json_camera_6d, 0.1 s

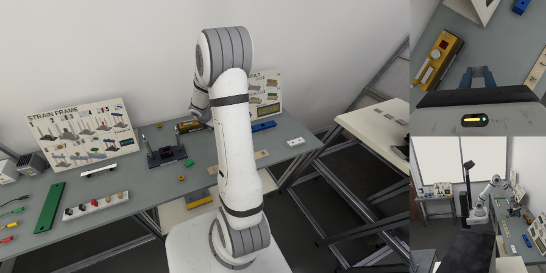R 33 -52 877, 26 33 91, 82 42 -39, 25. Base. Camera 734, 0 -67 -75
{"arm": {"position": [0.033, -0.052, 0.877], "rotation": [0.512, -0.844, 0.160, 0.817, 0.422, -0.393], "gripper": 0.025}, "base": [0.000, 0.000, 0.000]}

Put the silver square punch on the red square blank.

{"arm": {"position": [0.021, -0.099, 0.916], "rotation": [0.685, -0.727, 0.048, 0.640, 0.569, -0.517], "gripper": 0.000}, "base": [0.000, 0.000, 0.000]}
